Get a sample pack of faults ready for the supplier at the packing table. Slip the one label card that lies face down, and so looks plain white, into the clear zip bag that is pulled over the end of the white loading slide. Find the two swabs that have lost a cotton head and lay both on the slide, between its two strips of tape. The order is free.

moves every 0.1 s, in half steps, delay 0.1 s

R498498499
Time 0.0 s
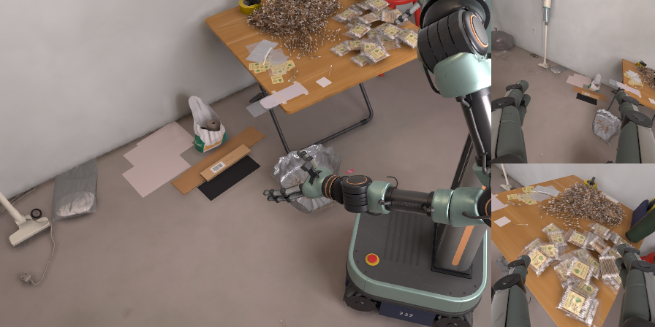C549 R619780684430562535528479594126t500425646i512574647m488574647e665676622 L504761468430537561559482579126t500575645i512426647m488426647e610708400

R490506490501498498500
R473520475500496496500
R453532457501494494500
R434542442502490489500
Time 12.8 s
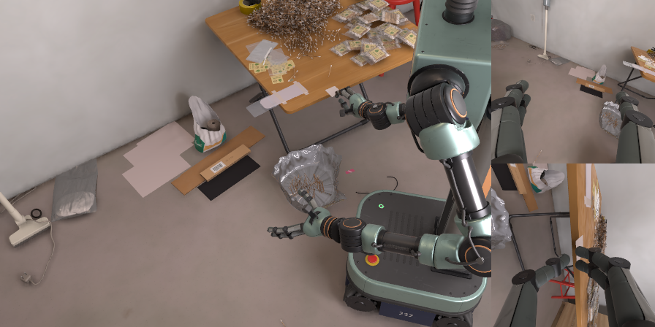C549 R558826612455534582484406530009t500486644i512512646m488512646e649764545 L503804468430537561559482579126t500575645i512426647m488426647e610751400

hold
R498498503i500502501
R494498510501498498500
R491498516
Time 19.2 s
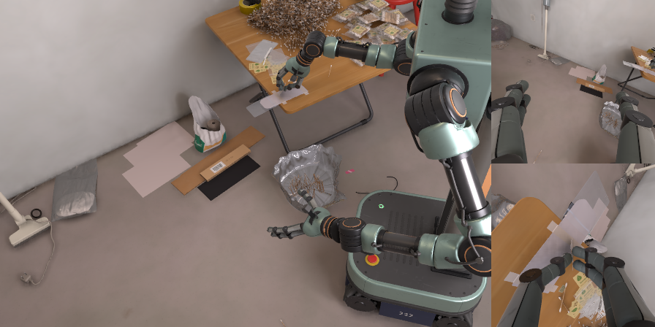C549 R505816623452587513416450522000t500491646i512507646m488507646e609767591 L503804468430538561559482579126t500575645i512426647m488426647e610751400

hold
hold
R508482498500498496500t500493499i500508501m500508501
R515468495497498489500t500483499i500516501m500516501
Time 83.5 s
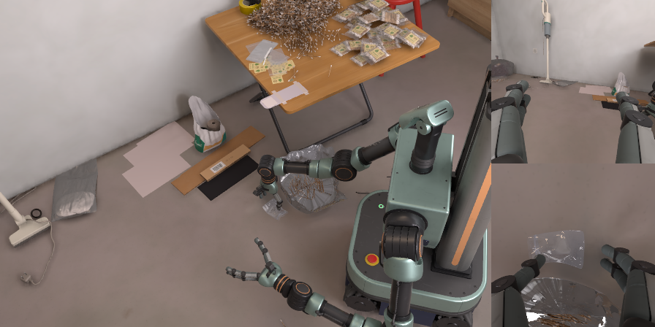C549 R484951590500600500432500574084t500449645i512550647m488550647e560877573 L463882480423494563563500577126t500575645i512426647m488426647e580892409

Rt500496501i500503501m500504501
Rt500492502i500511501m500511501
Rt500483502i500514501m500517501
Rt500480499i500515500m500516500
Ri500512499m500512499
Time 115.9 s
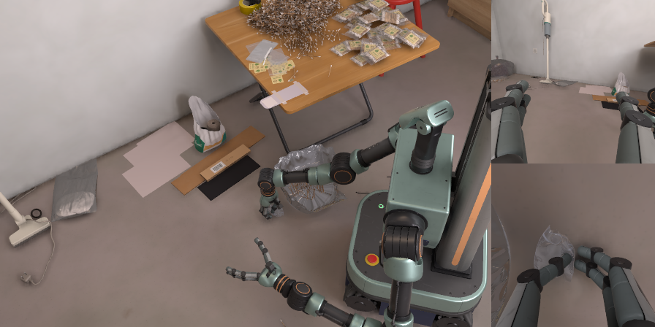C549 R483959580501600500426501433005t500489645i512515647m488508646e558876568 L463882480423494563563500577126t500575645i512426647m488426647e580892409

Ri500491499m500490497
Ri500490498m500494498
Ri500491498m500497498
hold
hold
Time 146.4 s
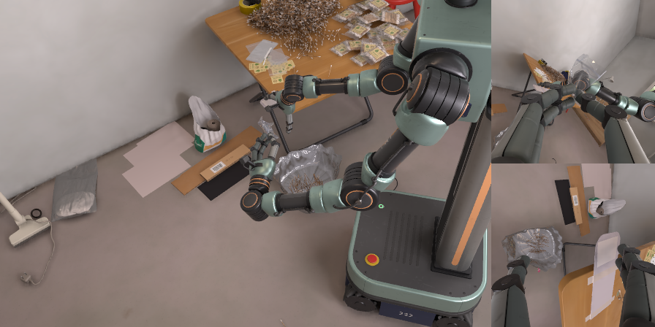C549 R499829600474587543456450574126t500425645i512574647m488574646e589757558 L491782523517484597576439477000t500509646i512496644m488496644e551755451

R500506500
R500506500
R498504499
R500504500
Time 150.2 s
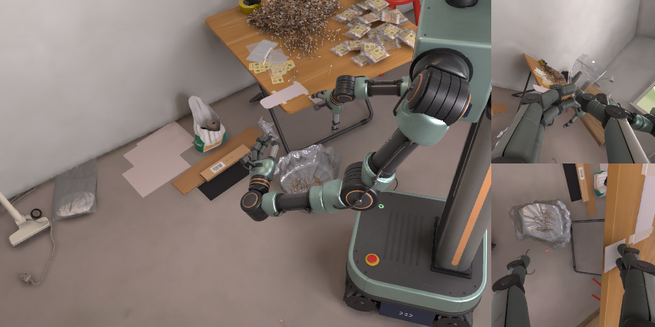C549 R543833602477586545461449577126t500425645i512574647m488574647e629761553 L491782523517484597576439477000t500509646i512496644m488496644e550755451

R526502515
R518502508
R511502504m500495502
hold
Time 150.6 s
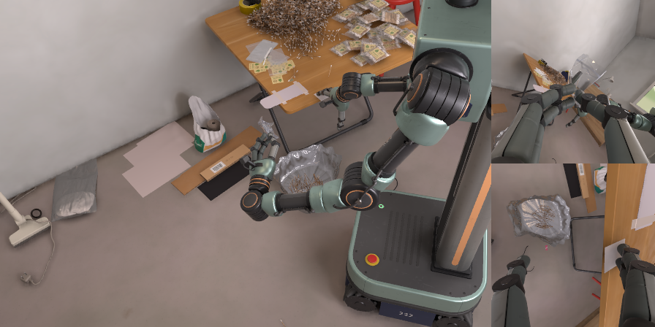C549 R548833604477586545461449577126t500425645i512574647m488574647e634760556 L491782523517484597576439477000t500509646i512496644m488496644e550755451

R503496502
R502482501i500498501
R500474500
Ri500501499m500501499
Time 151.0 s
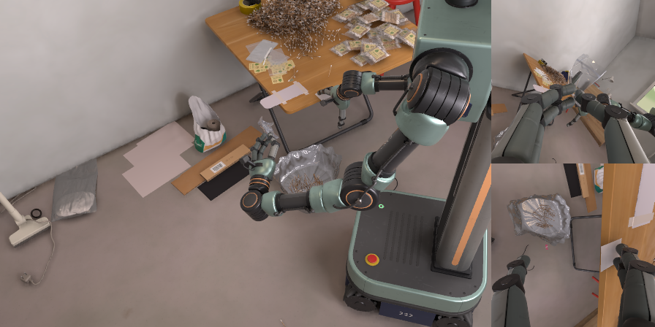C549 R548831605477586545461450577126t500425645i512572648m488570648e635760557 L491782523517484597576439477000t500509646i512496644m488496644e550755451

R503494499i500502499m500503498
Rm500504498
Rm500503499
R500498500502500501500t500507500i500494500m500494500
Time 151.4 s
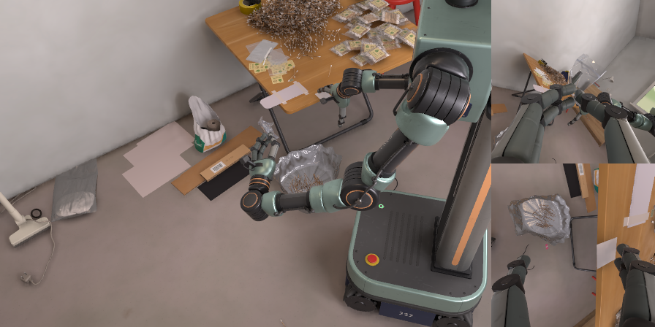C549 R548829605477587545461450577126t500425645i512573647m488573647e636760557 L491782523517484597576439477000t500509646i512496644m488496644e550755451

R500498500505498503500t500513500i500489500m500488500
R500496500510498506500t500512500i500489500m500488500
R502496501514498508500t500509499i500490499m500489499
R502496501517498510500t500507500i500490500m500489500
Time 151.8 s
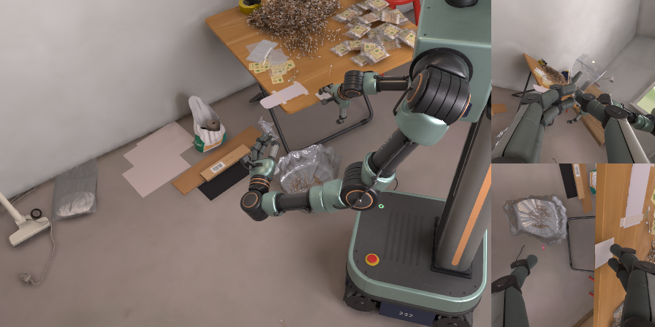C549 R548829605474583549462445574107t500437646i512562647m488561647e636760555 L491782523517484597576439477000t500509646i512496644m488496644e550755451

R500496500517498510500t500506500i500489500m500489500
R502496501517498510500t500506500i500489500m500488500
R501496503517498510500t500506500i500489500m500488500
R502496501518498508500t500507500i500489500m500488500
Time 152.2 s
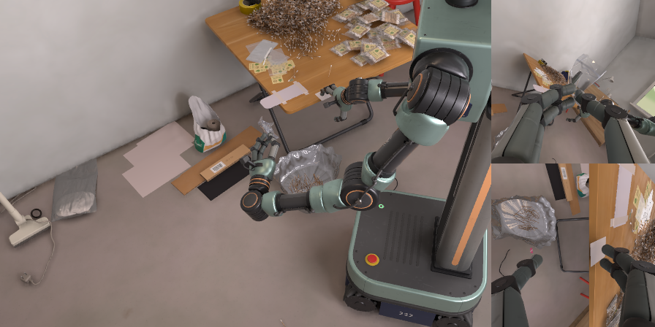C549 R548828606467574559466433566086t500445646i512549647m488547647e639759550 L491782523517484597576439477000t500509646i512496644m488496644e550755451

R502496501518498508500t500508500i500489500m500488500
R502496501517498510500t500509500i500488500m500488500
R501496503517498510500t500509500i500488500m500488500
R502498501517498510500t500509500i500488500m500488500
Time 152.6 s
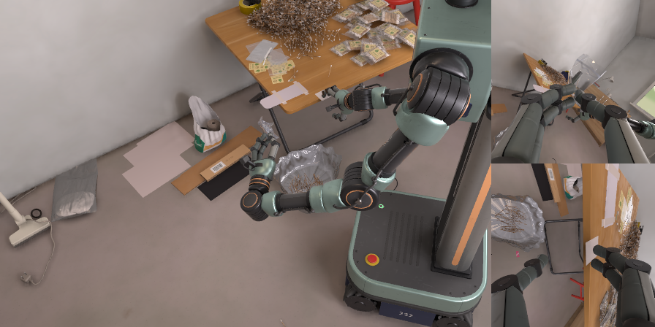C549 R548827606462564567470423556063t500455646i512536647m488533647e640758547 L491782523517484597576439477000t500509646i512496644m488496644e550755451

R502498501517498510500t500511500i500487500m500488500
R502496501517500507500t500512500i500487500m500488500
R502496501517500507500t500512500i500488500m500494500
R501498503517498510500t500512500i500494500m500494500
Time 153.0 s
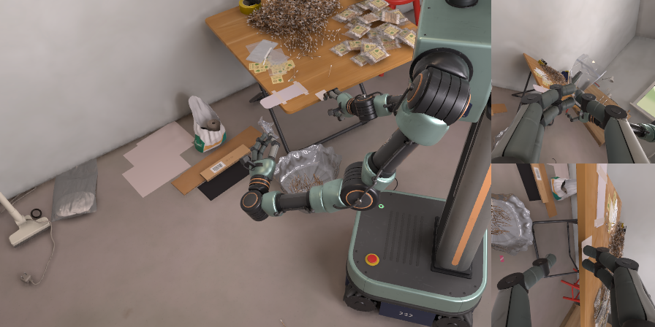C549 R548827607457552574475415545036t500467646i512521647m488519647e639757545 L491782523517484597576439477000t500509646i512496644m488496644e550755451

R501498503517498510500t500512500i500496500
R501496503517498507500t500507499i500498499m500498499
R500498500515500506500t500507498i500492498m500493498
R500498500510500506500t500505500i500499500m500499500
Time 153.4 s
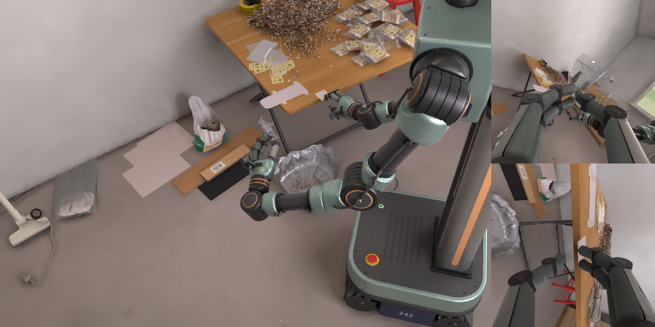C549 R548826607454541579479409535020t500479645i512516647m488516647e638757545 L491782523517484597576439477000t500509646i512496644m488496644e550755451

R500498500507498504500t500505499i500496499m500496499
R502498501505500503500t500499501i500503501m500502501
Rt500500501
hold
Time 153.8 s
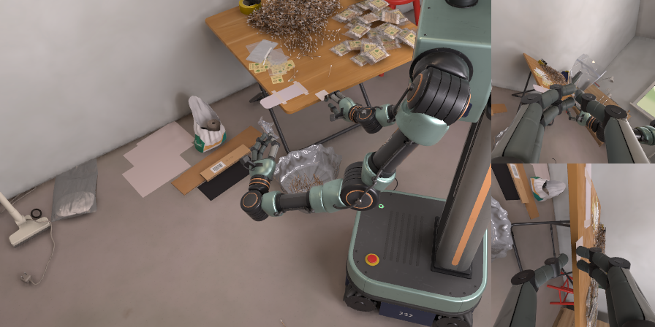C549 R547826607452534581483406529013t500483645i512513646m488513646e637758545 L491782523517484597576439477000t500509646i512496644m488496644e550755451

Ri500501500
Rm500501500
R501498503
R499498509500498500500
R497498514
R492498518
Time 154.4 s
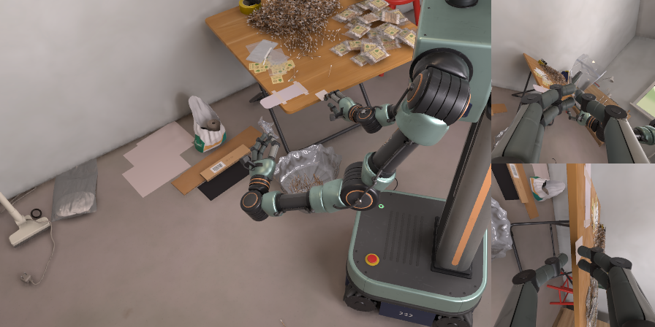C549 R547826608452534581482406529014t500484646i512515647m488515647e637758545 L491782523517484597576439477000t500509646i512496644m488496644e550755451

R491498520
R491498520
R494498515
R497498510
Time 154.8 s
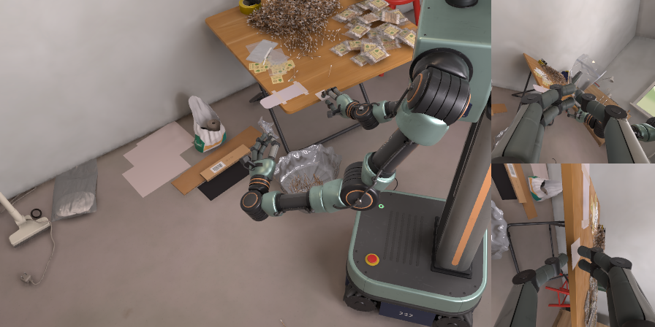C549 R545826612452534581482406529014t500484646i512515647m488515647e636759549 L491782523517484597576439477000t500509646i512496644m488496644e550755451

R497496505
R498494503
R499492502
R502490501
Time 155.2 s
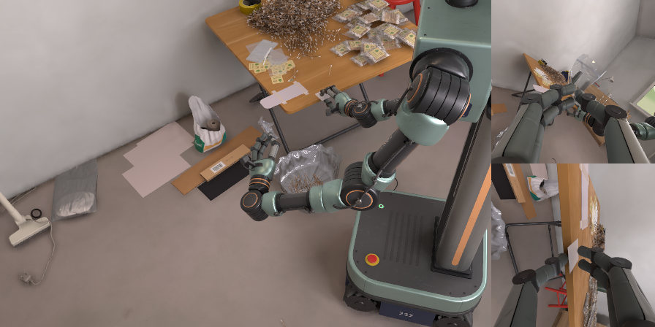C549 R544825614452534581482406529014t500484646i512515647m488515647e635759550 L491782523517484597576439477000t500509646i512496644m488496644e550755451

R502490501
R500490500
R500492500
hold
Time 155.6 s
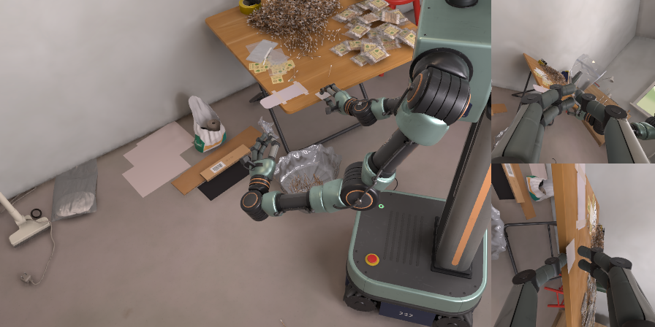C549 R544823614452534581482406529014t500484646i512515647m488515647e636759550 L491782523517484597576439477000t500509646i512496644m488496644e550755451

hold
R503498499t500506500i500495500m500495500
hold
hold
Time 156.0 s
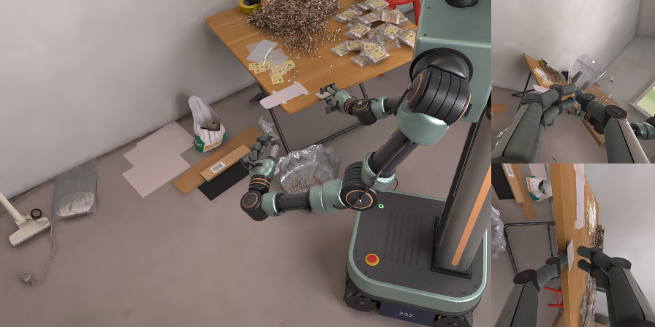C549 R544823614452534581482406529010t500486646i512513647m488513647e636759550 L491782523517484597576439477000t500509646i512496644m488496644e550755451

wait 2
Rt500501499
Rt500502499
hold
Rt500499500
hold
Rt500498501
Rt500499500
Rt500502500i500496499m500496499
Rt500504500
Rt500503500
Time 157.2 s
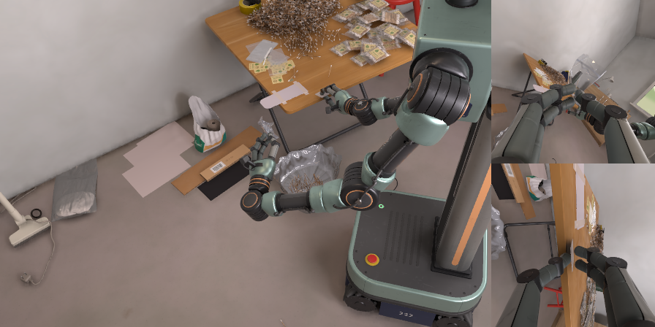C549 R544823614452534581482406529003t500489645i512509646m488509646e636759550 L491782523517484597576439477000t500509646i512496644m488496644e550755451

Rt500503500
Rt500503499
Rt500504499
Rt500504498
hold
Rt500503498
Rt500500499
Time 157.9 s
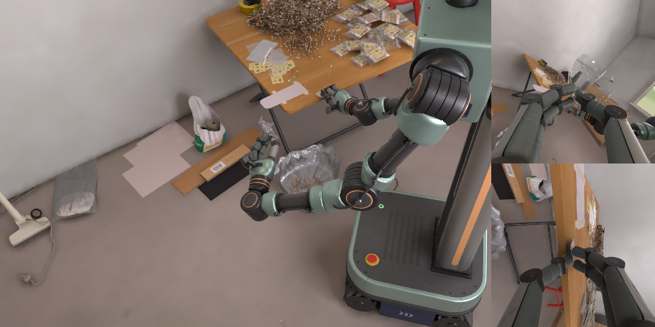C549 R544823614452534581482406529000t500492645i512507646m488507646e636759549 L491782523517484597576439477000t500509646i512496644m488496644e550755451

Rt500499501
Rt500499501
hold
Rt500499500
L499498502499500502500
R500492500t500498500 L489500507493500505500
R500486500 L480500514487500511500
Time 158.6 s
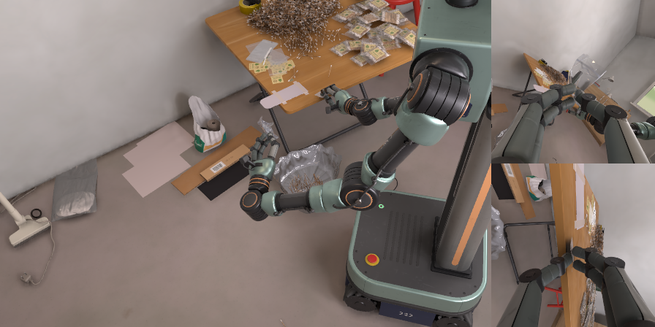C549 R544823614452534581482406529000t500491645i512507646m488507646e636759550 L490782523517486598577440478000t500509646i512496644m488496644e550755451

R502474501 L476500518483498513500
R500460504t500501500 L473500519482498515500
R495444509 L473500519482498515500
R493434512499502497500 L473500519482500515500
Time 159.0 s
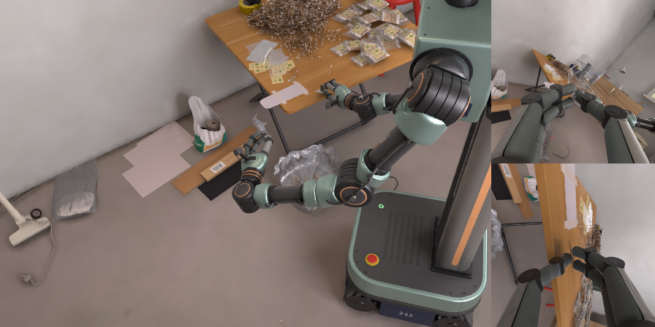C549 R544816615452534581482406529000t500490646i512506646m488506646e639758549 L484783527517499599582445486000t500509646i512496644m488496644e547754452

R493438512493506489500 L477502517483500513500
R491450508483508477500 L478500515484498512500
R485452503477506468500 L477500517484498512500
R478450499470502464500 L476500518483500513500
